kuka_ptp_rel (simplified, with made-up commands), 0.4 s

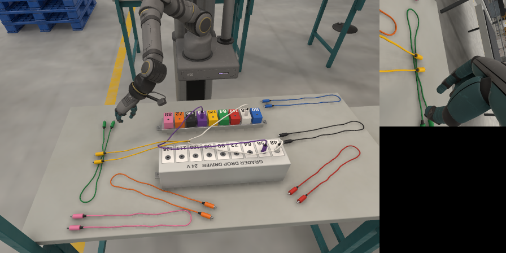R joints 57 50 50 86 93 -67 -106, 503 -293 138, -28 -18 -94, 53 -85 1, 14, tips 13 21 104, 13 58 105, 5 37 62. Torso joints 583. Base. Camera 1148 -104 748, -69 4 -72, 7 100 -1

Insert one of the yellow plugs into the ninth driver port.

PTP_REL {A1 -1.99, A2 5.07, A3 -1.95, A4 -5.10, A5 -7.88, A6 6.20, A7 -12.73}
GRIP(13.2)
